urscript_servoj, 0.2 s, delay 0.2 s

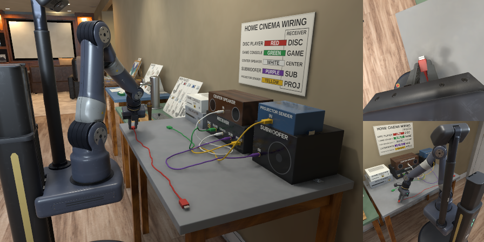R joints -44 17 113 34 34 -70, 293 320 29, 2 45 -89, 100 -4 0, 20. Torso joints 378. Base. Camera 32 -1000 420, 36 89 -26, 93 -38 -1
servoj([-0.7627, 0.3011, 1.9737, 0.5920, 0.5990, -1.2233])
rq_move(209)
set_torso([0.378])
set_base([0.000, 0.000, 0.0000])

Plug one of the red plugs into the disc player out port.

servoj([-0.7373, 0.2008, 1.9074, 0.4084, 0.6714, -0.8577])
rq_move(255)
set_base([0.000, 0.000, 0.0001])
